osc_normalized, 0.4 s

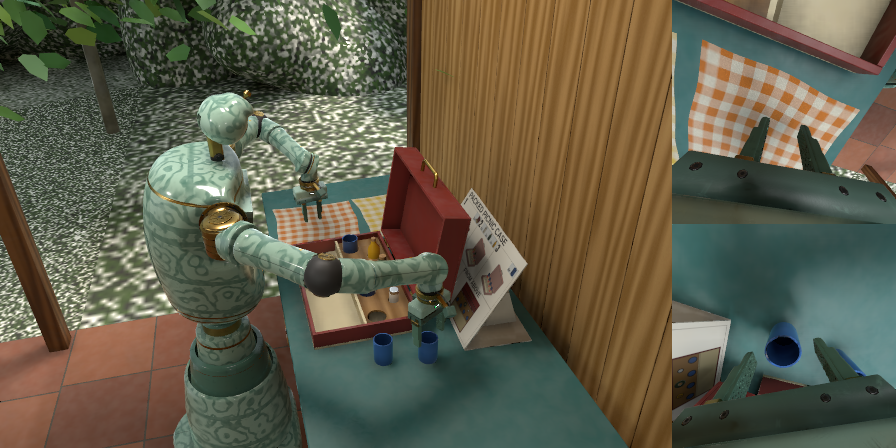R 553 -402 91, 1 0 -100, -87 -49 -1, 78. L 355 281 91, 1 1 -100, -99 -11 -1, 39. Base. Camera 152 -1531 1155, 13 85 -52, 98 -19 -6

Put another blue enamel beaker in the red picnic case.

[0.002, 0.015, -0.168, 0.000, 0.000, 0.000, -0.42, 0.000, 0.000, 0.000, 0.000, 0.000, 0.000, 0.29, 0.000, 0.000, 0.000]
